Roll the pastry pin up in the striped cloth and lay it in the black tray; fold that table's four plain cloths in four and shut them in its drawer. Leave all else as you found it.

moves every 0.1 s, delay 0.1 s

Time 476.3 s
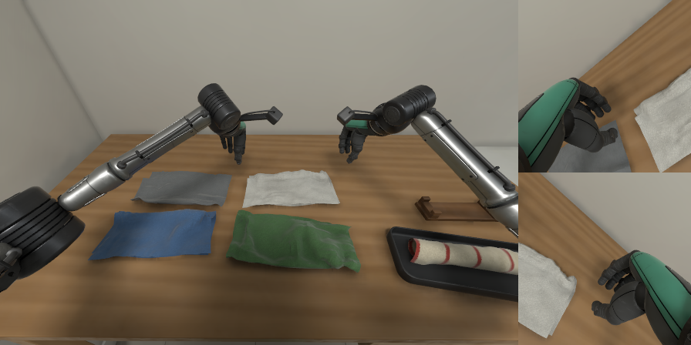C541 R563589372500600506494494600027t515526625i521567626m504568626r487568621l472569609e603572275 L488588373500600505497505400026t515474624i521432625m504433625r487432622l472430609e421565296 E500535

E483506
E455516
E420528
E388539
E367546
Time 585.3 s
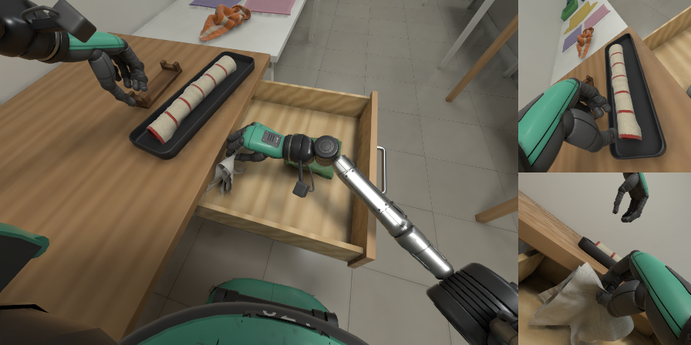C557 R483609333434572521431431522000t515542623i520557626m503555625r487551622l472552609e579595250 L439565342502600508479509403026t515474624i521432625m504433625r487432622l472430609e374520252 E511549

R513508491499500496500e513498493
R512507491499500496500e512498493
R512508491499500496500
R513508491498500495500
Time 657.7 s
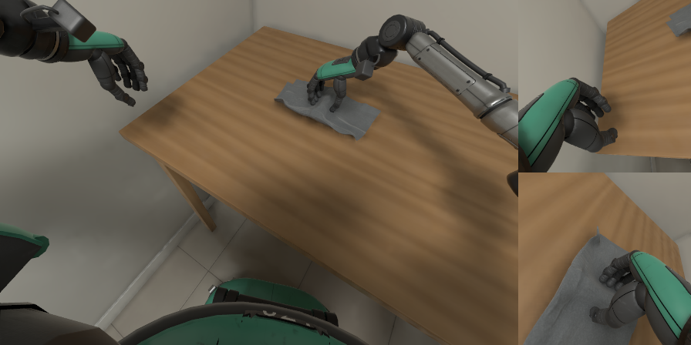C557 R542600370500600501421500561036t514518625i521569626m504569625r488569621l472572609e590557279 L439565342502600509479509403026t515474624i521432625m504433625r487432622l472430609e374520252 E511549

R500505500t501505499i500497499r500495500l500494500
Rt502515497i500491498m500495499r500492500l500492500
R500504500t503524493i499486496m500492498r500492500l500492500
Rt503525492i499486496m500492497r500495500
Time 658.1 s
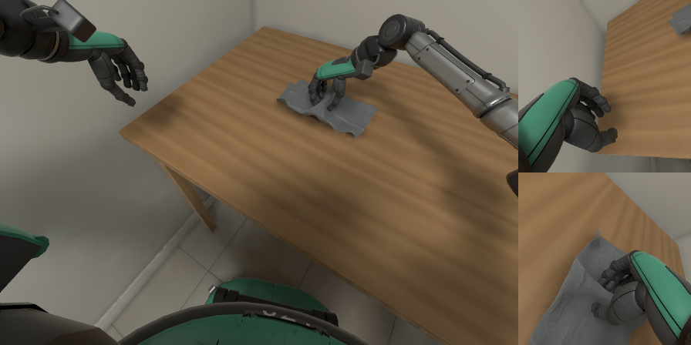C557 R542600370500600501421500561018t515529624i521561624m504563625r488561622l473563610e590557279 L439565342502600508479509403026t515474624i521432625m504433625r487432622l472430609e374520252 E511549

R500503499t501515494i500491497m500494498r500496500l500496500
R500503499t500505499i500495499m500497500r500497500l500496500
Rt500500501i500497500m500499501r500497500
R500504500t499498501i500498501m500499501r500497500l500497500
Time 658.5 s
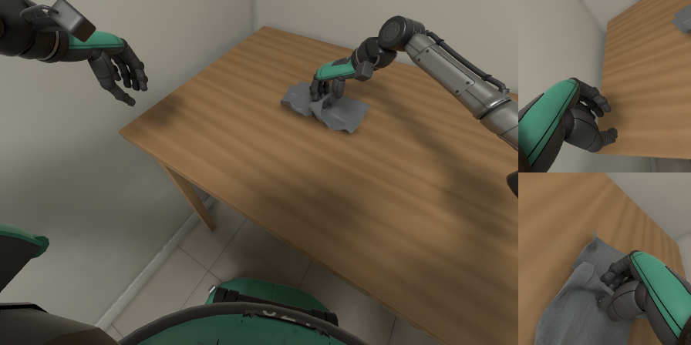C557 R542600370500600501421499561001t517540621i521555623m504557624r488556622l473557610e590557278 L439565342502600508479509403026t515474624i521432625m504433625r487432622l472430609e374520252 E511549

Rt499497501m500499501r500497500l500497500
Rt499497501i500500501r500497500
R501505499t499497502l500498500
hold
Rt499497501m500500501r500499500l500499500
Rm500499501r500498500l500498500
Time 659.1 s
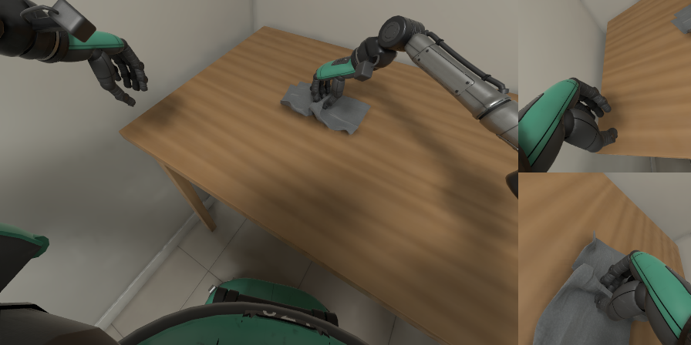C557 R542600371500600501421499561003t516536623i520553624m504555625r487551622l473553610e590557279 L439565342502600508479509403026t515474624i521432625m504433625r487432622l472430609e374520252 E511549

Rt500499500i500499500m500498500
R501505499t500507498i500495499m500497499
R501504499t501516495i500491497m500495498
R501503499t502521492i500489496m500494498r500499500
Ri499488495m501493497l500499500
Rt502521491r500498500
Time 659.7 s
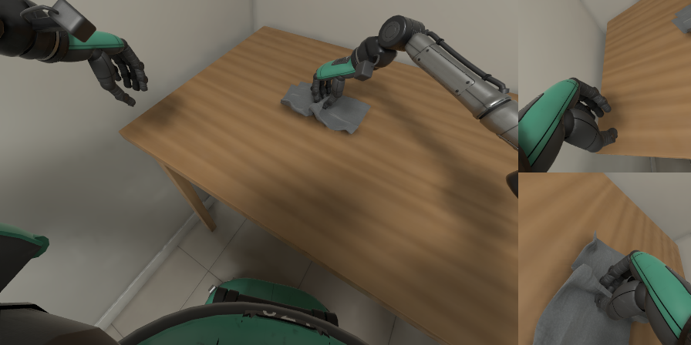C557 R542600370500600501421499561000t516538623i521552625m504554625r487550622l473552610e590557278 L439565342502600508479509403026t515474624i521432625m504433625r487432622l472430609e374520252 E511549

Ri499487495m501493497l500498500
R501502500
Rt502522491
Rm500492497r500499500
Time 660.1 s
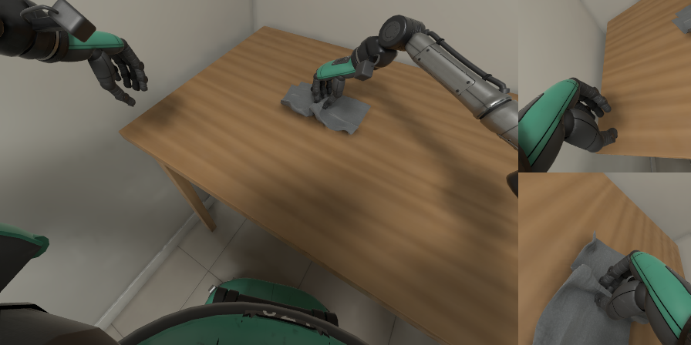C557 R542600370500600501421499561000t516538623i522552625m505553625r487548622l473550610e590557278 L439565342502600508479509403026t515474624i521432625m504433625r487432622l472430609e374520252 E511549

hold
Ri497486495
Rt501523490i497486494
Rm500492496
hold
R500500500500500500500i498486494
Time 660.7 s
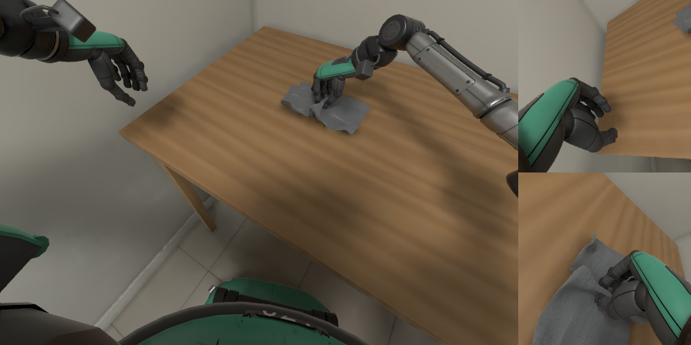C557 R542600370500600501421499561000t515538623i521552625m504552625r487547622l473549610e590557278 L439565342502600508479509403026t515474624i521432625m504433625r487432622l472430609e374520252 E511549

hold
R500499500
R500496499i500485494
R501493499500499500500
R500491500
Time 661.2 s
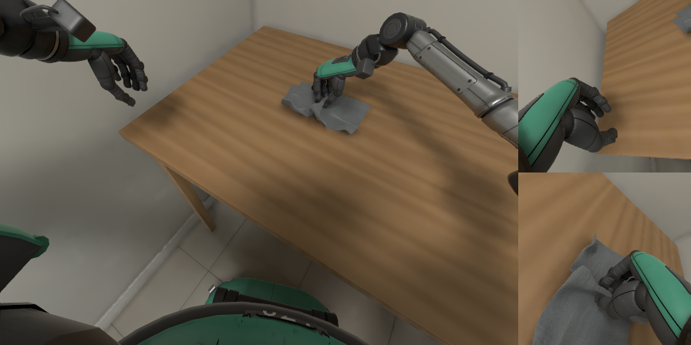C557 R542598370500600501421499561000t516538623i524551626m504552625r487547622l473549610e591556278 L439565342502600508479509403026t515474624i521432625m504433625r487432622l472430609e374520252 E511549

R500491500
R500492500i495487494
R500495500499500500500
R500497500t503523491
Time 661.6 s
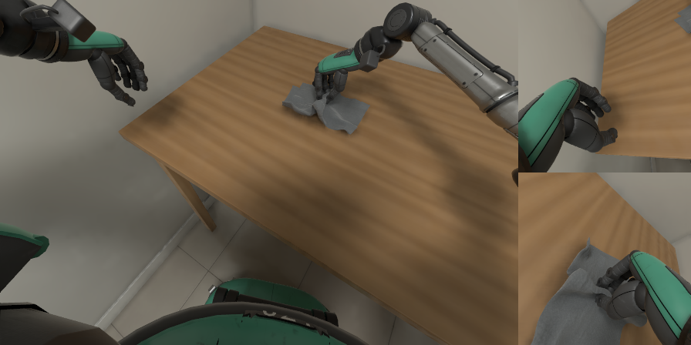C557 R542595370500600501420499561000t514538623i522551626m504552625r487547622l473549610e591555279 L439565342502600508479509403026t515474624i521432625m504433625r487432622l472430609e374520252 E511549

Ri498486494
hold
Rt504523490m501491496
Ri499484493
hold
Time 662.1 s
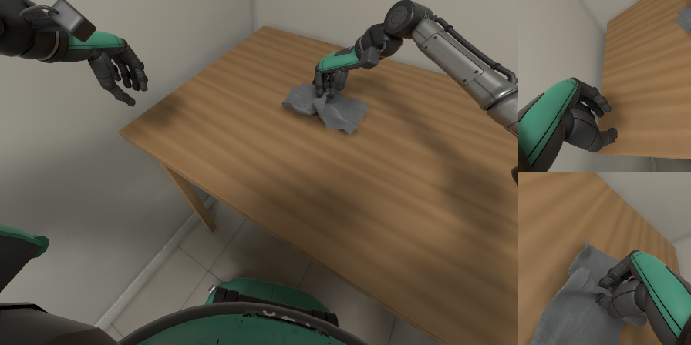C557 R542595370500600500420500560000t515539623i523551626m504553626r487547622l473549610e590555279 L439565342502600508479509403026t515474624i521432625m504433625r487432622l472430609e374520252 E511549

R500498500
R500495500i493489495
R500491500
R499489499
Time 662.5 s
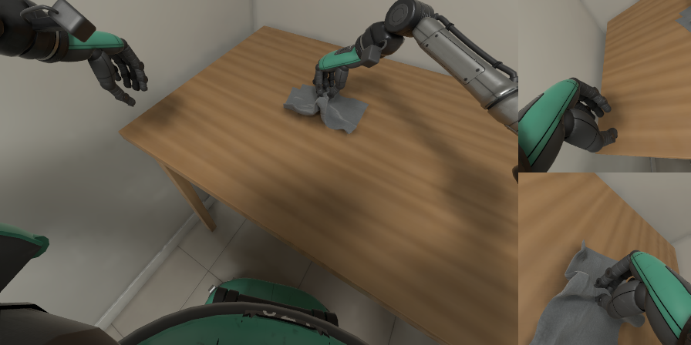C557 R542593370500600500420500560000t514539623i524550625m504553626r487547622l473549610e590554279 L439565342502600508479509403026t515474624i521432625m504433625r487432622l472430609e374520252 E511549

R499486499i496487494
R500484499i496486494
R500482500
R500481500
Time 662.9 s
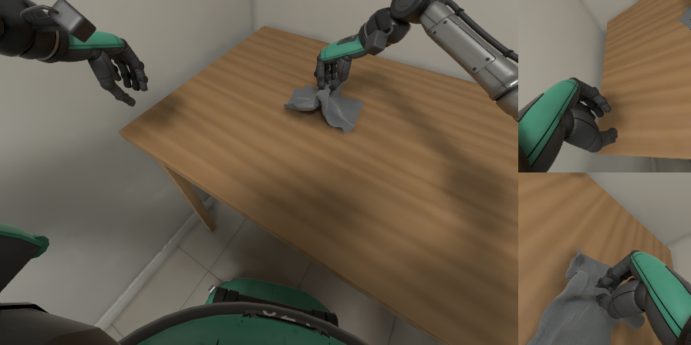C557 R542587370500600500420500560000t512539623i520552626m504554626r487547622l473549610e591552280 L439565342502600508479509403026t515474624i521432625m504433625r487432622l472430609e374520252 E511549

R499480499t506523491
R499480499
R500480499500500501500m500489495
R499480499i501484493
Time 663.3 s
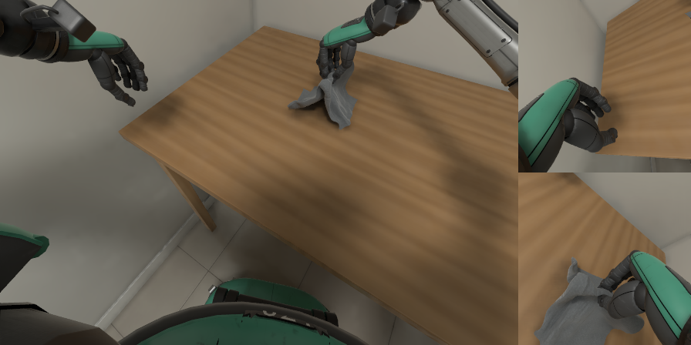C557 R542578370499600500420499560000t510539623i518552626m504554627r487547622l473549610e591549281 L439565342502600508479509403026t515474624i521432625m504433625r487432622l472430609e374520252 E511549

R499480498
R499480497t507524490
R499480496i495487494
R498481495500499499500e502489501
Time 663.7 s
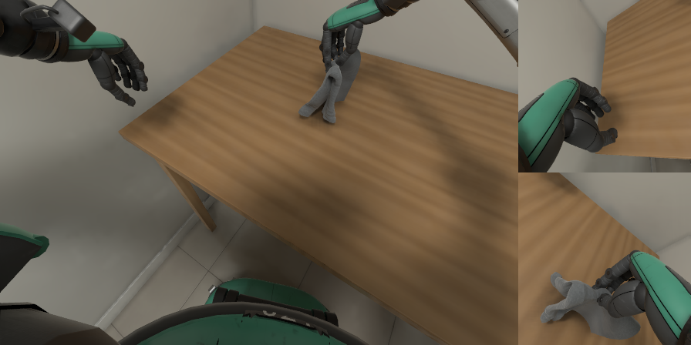C557 R541570369499600500420499560000t512540623i527548625m503554627r487547622l473549610e591546281 L439565342502600508479509403026t515474624i521432625m504433625r487432622l472430609e374520252 E511549

R498482496i493489495e502488501
R499483497
R500486497
R500488497i496486494
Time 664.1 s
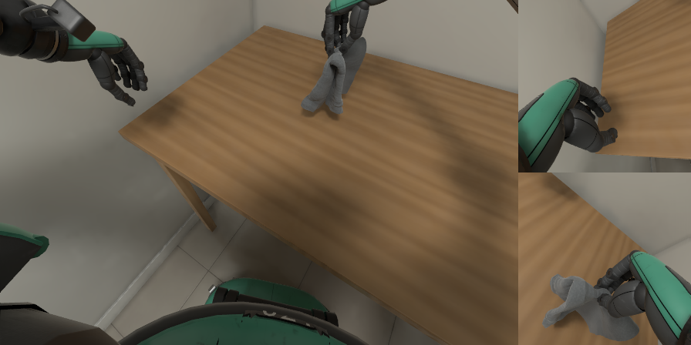C557 R541563367500600500420500560000t512541623i523550626m503554627r487547622l473549610e592542281 L439565342502600508479509403026t515474624i521432625m504433625r487432622l472430609e374520252 E511549

R500491498
R499493498500499500500
R499496499m502488494
hold
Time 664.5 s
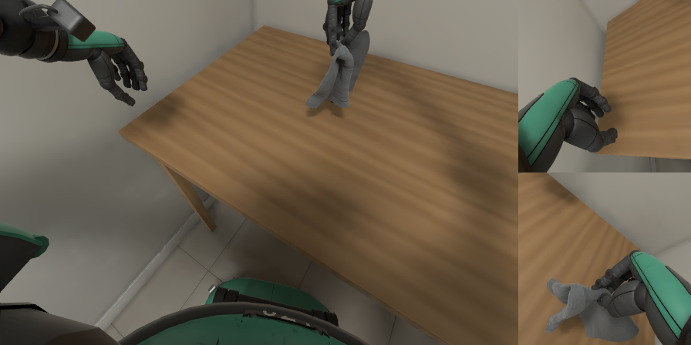C557 R541560366500600500419500559000t513540623i527548625m503554627r487547622l473549610e592540282 L439565342502600508479509403026t515474624i521432625m504433625r487432622l472430609e374520252 E511549

hold
hold
hold
hold
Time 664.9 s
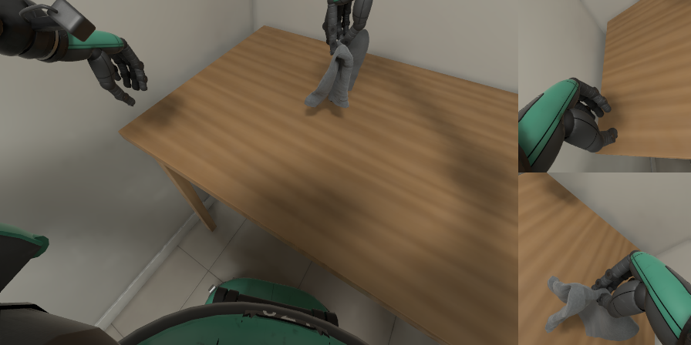C557 R541560366500600500419500559000t513540623i527548625m504554627r487547622l473549610e592540282 L439565342502600508479509403026t515474624i521432625m504433625r487432622l472430609e374519252 E511549

hold
hold
hold
hold
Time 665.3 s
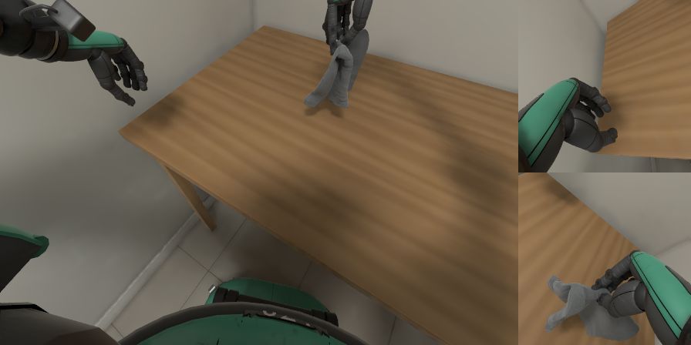C557 R541560366500600500419500559000t513540623i527548625m504554627r487547622l473549610e592540282 L439565342502600508479509403026t515474624i521432625m504433625r487432622l472430609e374519252 E511549

hold
R500499496
R500498493
R500498489500499500500
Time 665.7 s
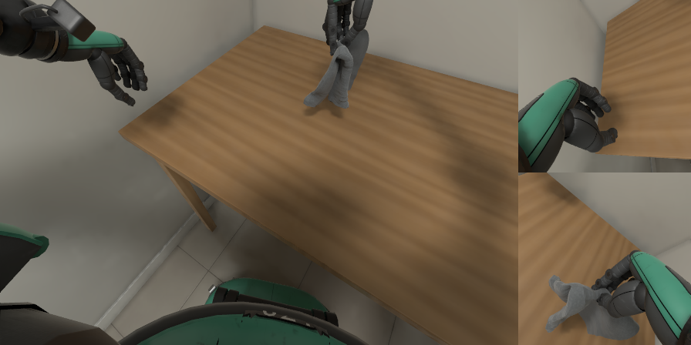C557 R541560365500600500419500559000t513540623i527548625m504554627r487547622l473549610e593541281 L439565342502600508479509403026t515474624i521432625m504433625r487432622l472430609e374520252 E511549

R499497485500497500500
R499497480500497500500
R499496477500497500500
R499496475499496500500
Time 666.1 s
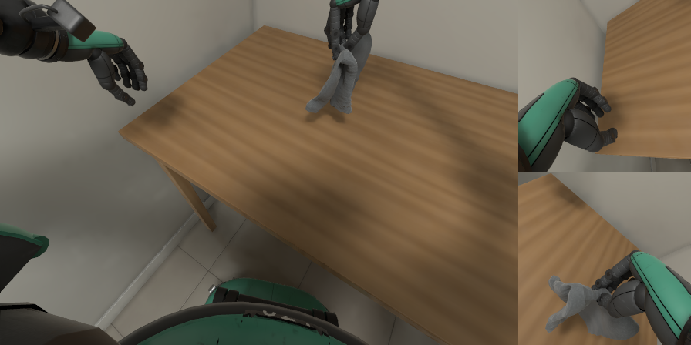C557 R540559357500600501417500556000t513540623i527548625m504554627r487547622l473549610e598543277 L439565342502600508479509403026t515474624i521432625m504433625r487432622l472430609e374520252 E511549

R498495473499496500500
R498496472499496500500
R498496472500496500500
R499496473500496500500
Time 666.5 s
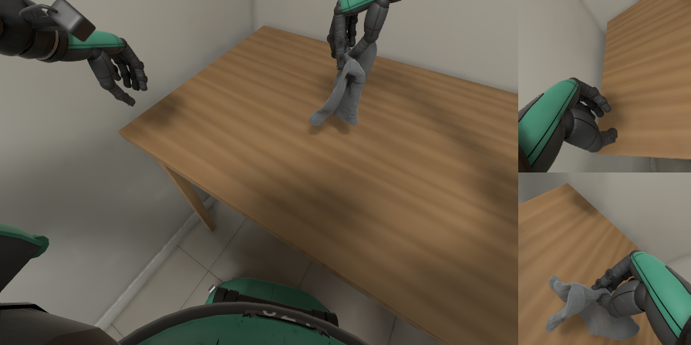C557 R539558346500600500414500551000t513540623i527548625m504554627r487547622l473549610e603544272 L439565342502600508479509403026t515474624i521432625m504433625r487432622l472430609e374520252 E511549

R499495473499496500500e513499488
R498496472499496500500
R498496472499496500500
R498496474499496500500
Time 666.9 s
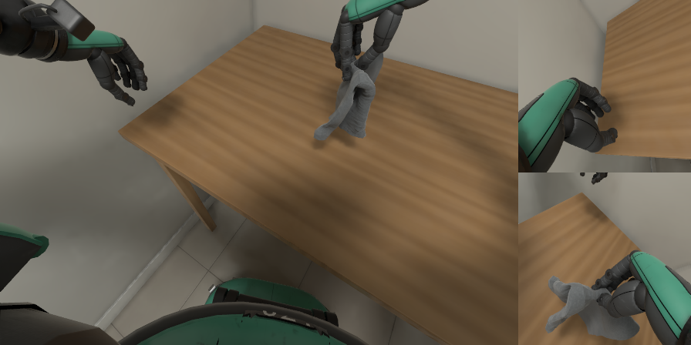C557 R538556334500600500411500546000t513540623i527548625m504554627r487547622l473549610e608544267 L439565342502600508479509403026t515474624i521432625m504433625r487432622l472430609e374519252 E511549

R499496477500496500500
R499496480500497500500
R499497483499498500500
R499498487499498500500
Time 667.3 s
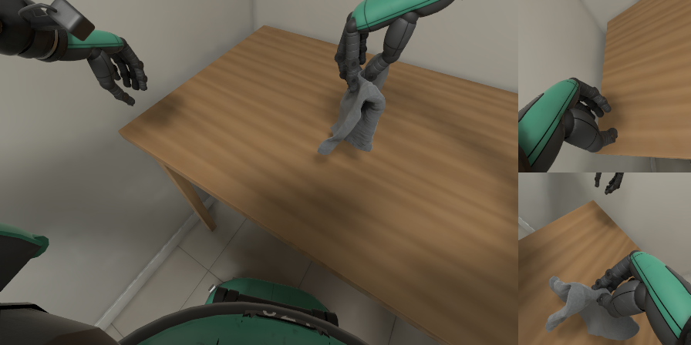C557 R538554326500600500409500542000t513540623i527548625m504554627r487547622l473549610e611545264 L439565342502600508479509403026t515474624i521432625m504433625r487432622l472430609e374519252 E511549

R499498491
R500499495
hold
hold
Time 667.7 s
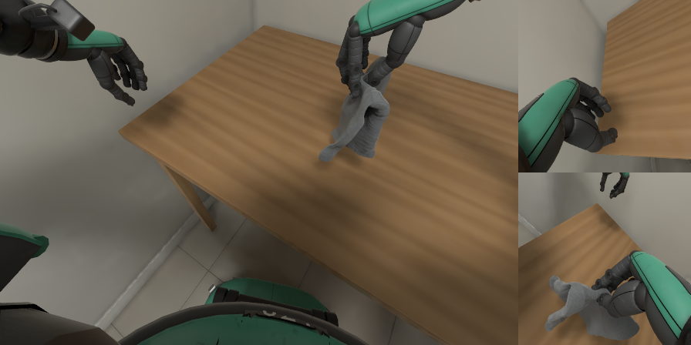C557 R538554323500600500409500541000t513540623i527548625m504554627r487547622l473549610e612545262 L439565342502600508479509403026t515474624i521432625m504433625r487432622l472430609e374519252 E511549

hold
hold
hold
B500500497
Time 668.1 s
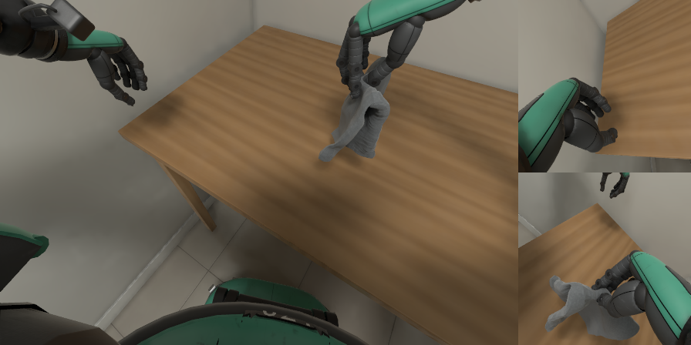C557 R538554323500600500409500541000t513540623i527548625m504554627r487547622l473549610e612545262 L439565342502600508479509403026t515474624i521432625m504433625r487432622l472430609e374519252 E511549

B500500492
B500500485
B500500479
B500500473
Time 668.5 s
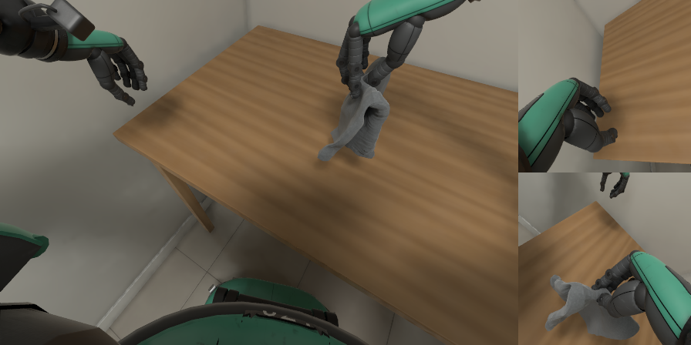C557 R538554323500600500409500541000t513540623i527548625m504554627r487547622l473549610e612545263 L439565342502600508479509403026t515474624i521432625m504433625r487432622l472430609e374519252 E511549

B500500468
B500500462
B500500456
B500500451
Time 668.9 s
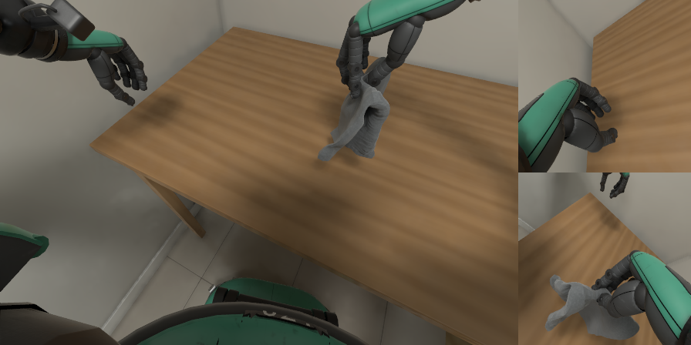C557 R538554323500600500409500541000t513540623i527548625m504554627r487547622l473549610e612545263 L439565342502600508479509403026t515474624i521432625m504433625r487432622l472430609e374519252 E511549

B500500446
B500500441
B500500436
B500500432
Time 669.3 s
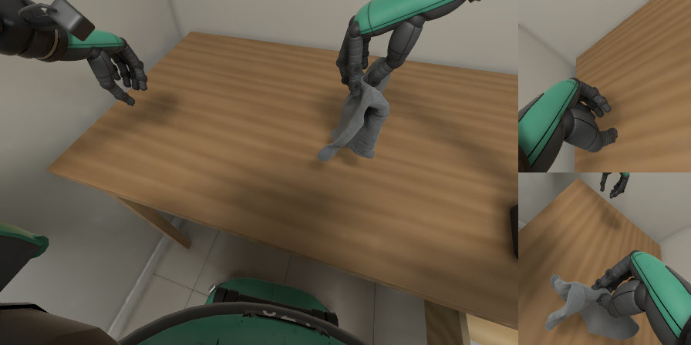C557 R538554323500600500409500541000t513540623i527548625m504554627r487547622l473549610e612545262 L439565342502600508479509403026t515474624i521432625m504433625r487432622l472430609e374519252 E511549

B500500428
B500500425
B500500422
B500500419
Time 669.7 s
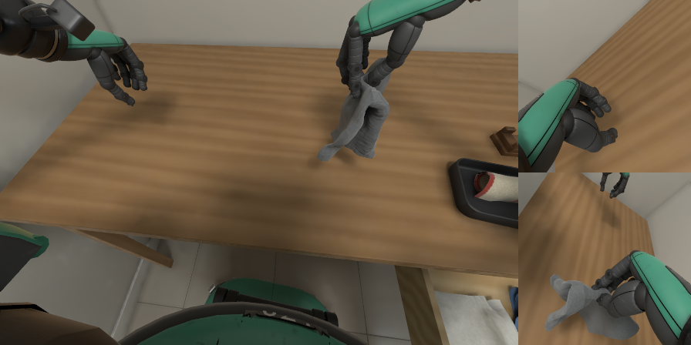C557 R538554323500600500409500541000t513540623i527548625m504554627r487547622l473549610e612545262 L439565342502600508479509403026t515474624i521432625m504433625r487432622l472430609e374519252 E511549

B500500417
B500500415
B500500413
B500500412
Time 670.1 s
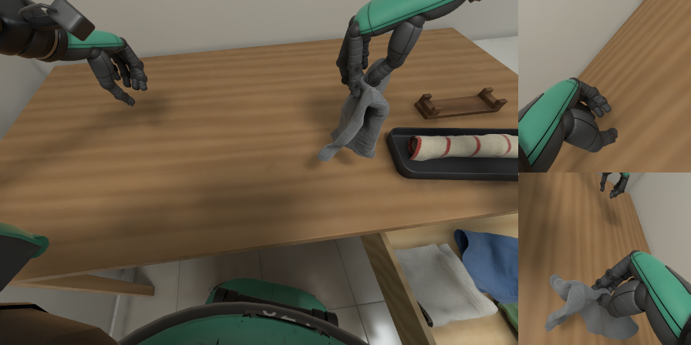C557 R538554323500600500409500541000t513540623i527548625m504554627r487547622l473549610e612545262 L439565342502600508479509403026t515474624i521432625m504433625r487432622l472430609e374520252 E511549

B500500411
B500500411
B500500411
B500500412
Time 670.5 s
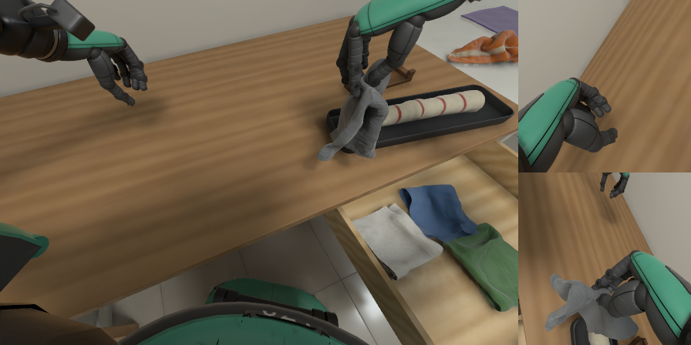C557 R538554323500600500409500541000t513540623i527548625m504554627r487547622l473549610e612545262 L439565342502600508479509403026t515474624i521432625m504433625r487432622l472430609e374520252 E511549

B500500413
B500500415
B500500417
B500500419
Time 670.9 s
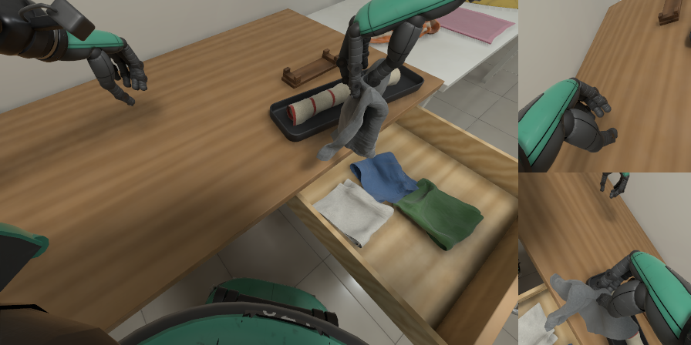C557 R538554323500600500409500541000t513540623i527548625m504554627r487547622l473549610e612545262 L439565342502600508479509403026t515474624i521432625m504433625r487432622l472430609e374520252 E511549

B500500422
B500500425
B500500429
B500500432
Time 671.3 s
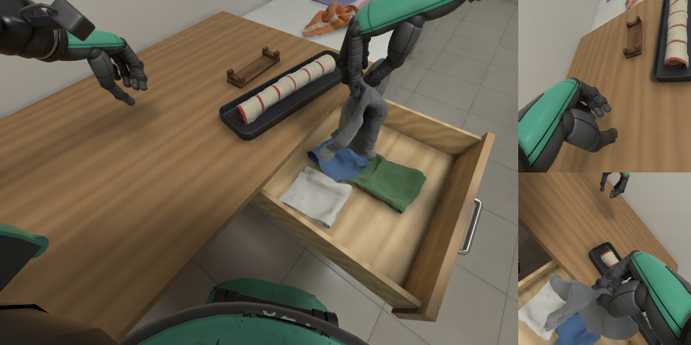C557 R538554323500600500409500541000t514540623i527548625m504553627r487547622l473549610e612545262 L439565342502600508479509403026t515474624i521432625m504433625r487432622l472430609e374520252 E511549

Rt504524490 B500500436
B500500441
B500500446
B500500451
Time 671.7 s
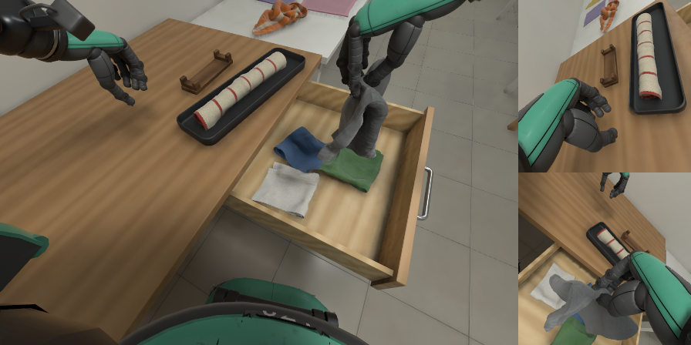C557 R538554323500600500409500541000t514540624i527548625m504553627r487547622l473549610e612545262 L439565342502600508479509403026t515474624i521432625m504433625r487432622l472430609e374520252 E511549

B500500456
B500500462
B500500467
B500500473
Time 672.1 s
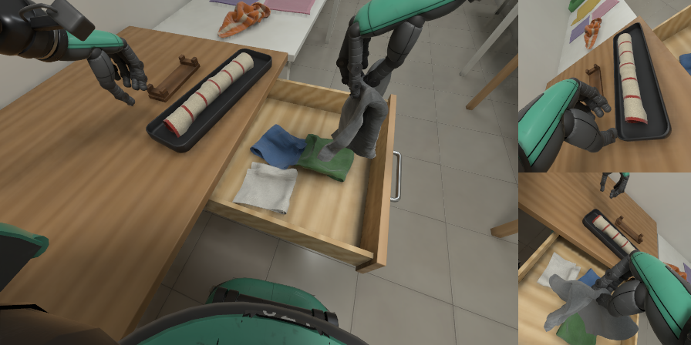C557 R538554323500600500409500541000t514540624i527548625m504553627r487547622l473549610e612545262 L439565342502600508479509403026t515474624i521432625m504433625r487432622l472430609e374520252 E511549

B500500479
B500500486
B500500492
hold
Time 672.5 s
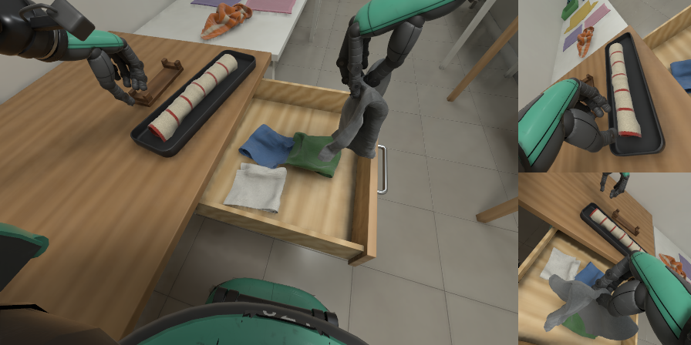C557 R538554323500600500409500541000t514540624i527548625m504553627r487547622l473549610e612545262 L439565342502600508479509403026t515474624i521432625m504433625r487432622l472430609e374519252 E511549

hold
hold
hold
R500502499
R499506497500499500500
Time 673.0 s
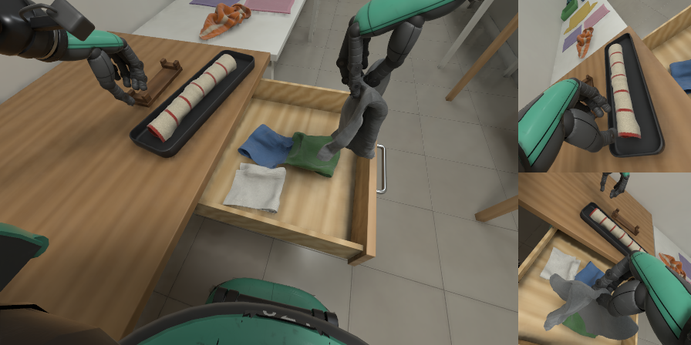C557 R538554323500600500409500541000t514540624i527548625m504553627r487547622l473549610e612545262 L439565342502600508479509403026t515474624i521432625m504433625r487432622l472430609e374519252 E511549

R498510496
R498512495500499500500
R498516494500498500500
R498519492
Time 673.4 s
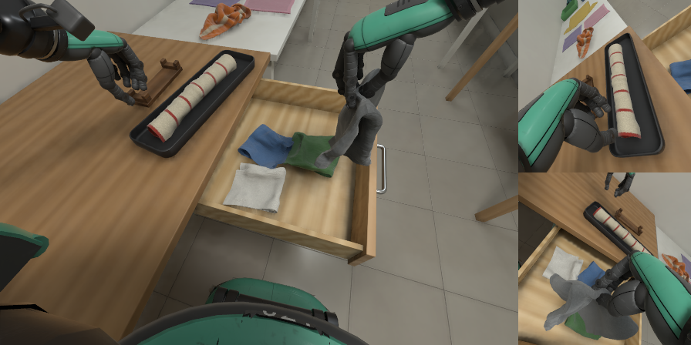C557 R537560321500600500408500539000t514540624i527548625m504553627r487547622l473549610e613547260 L439565342502600508479509403026t515474624i521432625m504433625r487432622l472430609e374519252 E511549

R497521491500497500500
R496522491500497500500
R496524491500497500500
R496524491
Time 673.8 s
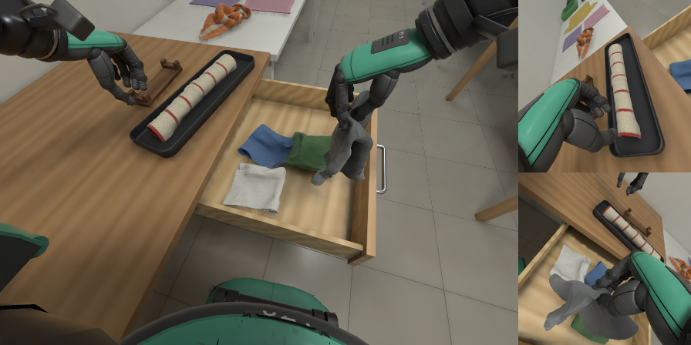C557 R535569317500600500406500535000t514540624i527548625m504553627r487547622l473549610e614551257 L439565342502600508479509403026t515474624i521432625m504433625r487432622l472430609e374519252 E511549

R497523491500497500500
R498523491
R498524492500498500500
R499524494500498500500
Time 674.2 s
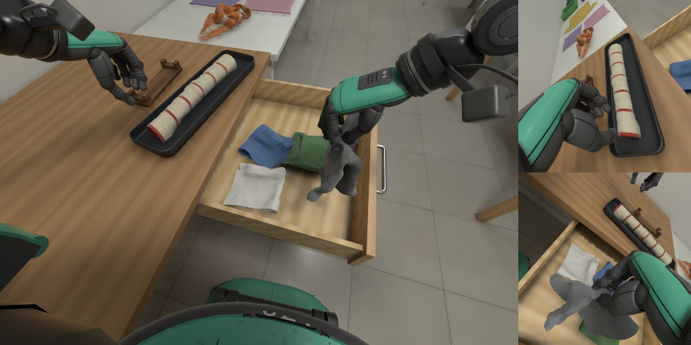C557 R534579314500600500405500532000t514540624i527548625m504553627r487547622l473549610e615555253 L439565342502600508479509403026t515474624i521432625m504433625r487432622l472430609e374519252 E511549

R501524495500499499500
R502524496
R503524496500500498500
R504524497e503502493
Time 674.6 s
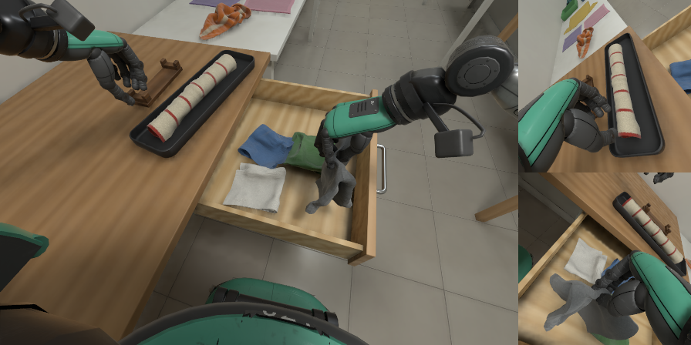C557 R535590312502600500405502532000t514540624i527548625m504553627r487547622l473549610e616558250 L439565342502600508479509403026t515474624i521432625m504433625r487432622l472430609e374519252 E511549

R507521496499500498500
R511518495499500497500
R514515494499499495500
R515512494498499495500
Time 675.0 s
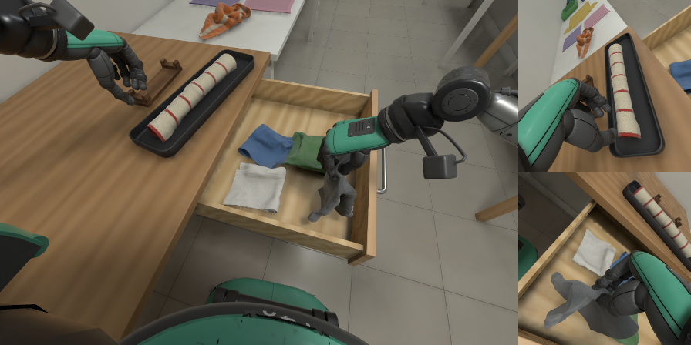C557 R539598310506600498405507531000t514540624i527548625m504553627r487547622l473549610e617558246 L439565342502600508479509403026t515474624i521432625m504433625r487432622l472430609e374519252 E511549

R514508494498499495500
R512506495499499496500
R510504497499500497500
R507503498499500498500
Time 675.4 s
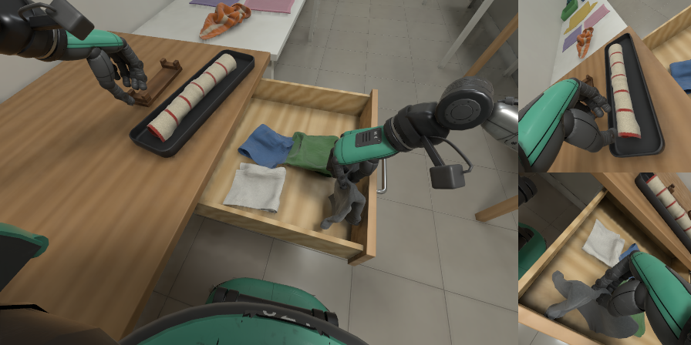C557 R544601308512599496405513530000t514540624i527548625m504553627r487547622l473549610e619557244 L439565342502600508479509403026t515474624i521432625m504433625r487432622l472430609e374519252 E511549

hold
R501500499500500499500
hold
hold
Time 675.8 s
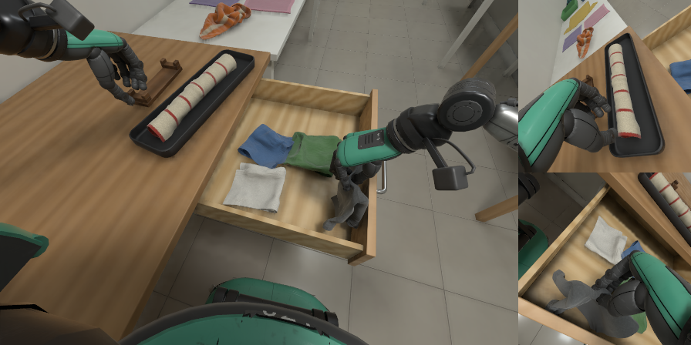C557 R545601307513599496406514530000t514540624i527548625m504553627r487547622l473549610e619557243 L439565342502600508479509403026t515474624i521432625m504433625r487432622l472430609e374519252 E511549

hold
R500501500
R500502500500500499500
R499504500499499498500
R499505500499499497500
R499506500499499497500
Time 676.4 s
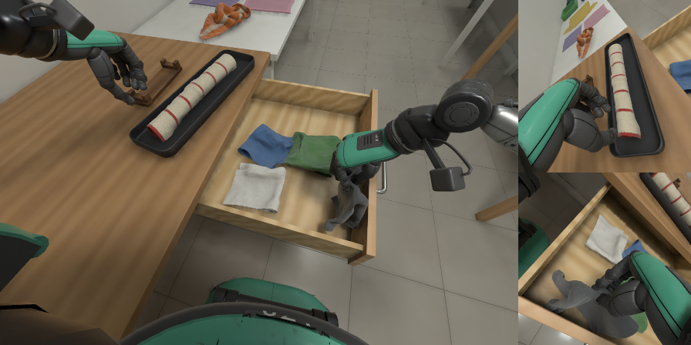C557 R545602308515599495406516529000t513540624i527548625m504553627r487547622l473549610e618558245 L439565342502600508479509403026t515474624i521432625m504433625r487432622l472430609e374519252 E511549

R499507500499499496500
R498508501499499495500
R496509501499499495500
R494510502499499496500
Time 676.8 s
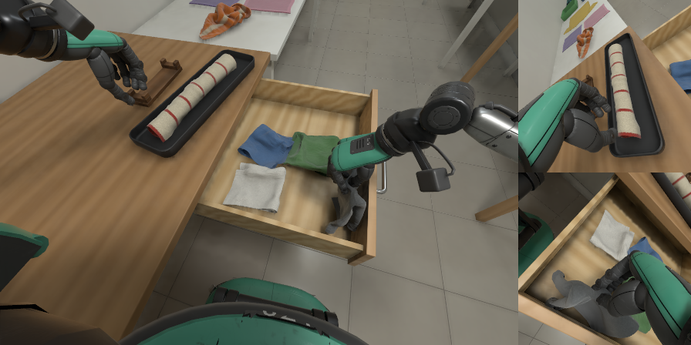C557 R545605308521598494406522527000t513540624i527548625m504553627r487547622l473549610e616559248 L439565342502600508479509403026t515474624i521432625m504433625r487432622l472430609e374519252 E511549

R493510502499499496500
R492510503499500496500
R491509503499500496500
R490508503499499497500
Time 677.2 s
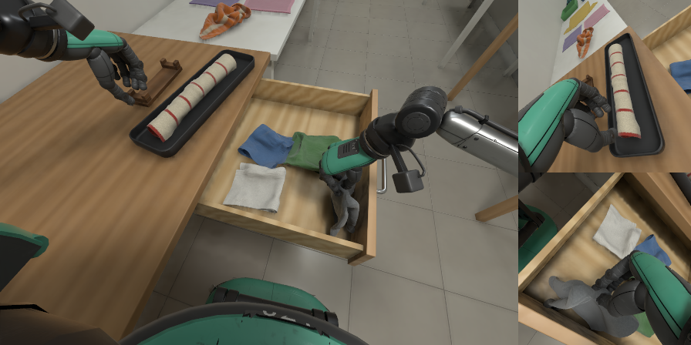C557 R542610309527596492408528526000t513540624i527548625m504553627r487547622l473549610e613562253 L439565342502600508479509403026t515474624i521432625m504433625r487432622l472430609e374519252 E511549

R490508503500499498500
R489506504
R489505504500501500500
R489505504
